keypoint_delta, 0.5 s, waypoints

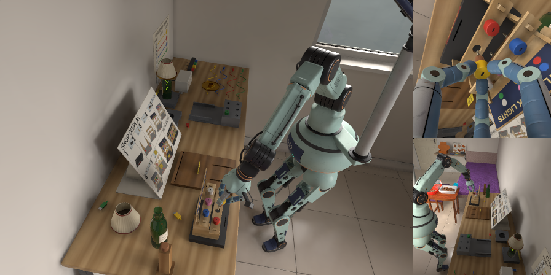R 132 813 602, -30 95 5, -94 -30 16, 18, tips 0 -17 146, 15 8 146, -15 8 146. Base. Camera 971, 6 66 75, 100 -9 0

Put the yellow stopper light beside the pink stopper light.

R497511503489496499517506494t500510496i487493493m512492494 B500500500
